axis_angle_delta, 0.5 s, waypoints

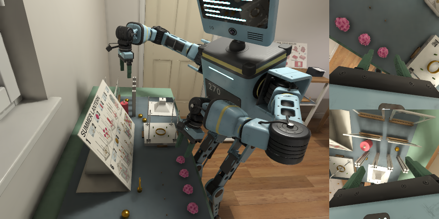R 486 -381 1106, 0 0 -100, 0 -100 0, 110. L 420 153 949, 26 1 -97, 3 -100 0, 56. Base. Camera 827 648 1514, -45 -73 -51, -88 47 8

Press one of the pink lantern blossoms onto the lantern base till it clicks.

right position: -0.2 -2.0 -1.4; rotation: 0.33 -0.94 -0.06 0.4
left position: 0.0 0.0 -0.3; rotation: 0.27 -0.92 -0.27 0.2
base: 0.0 0.0 0.0
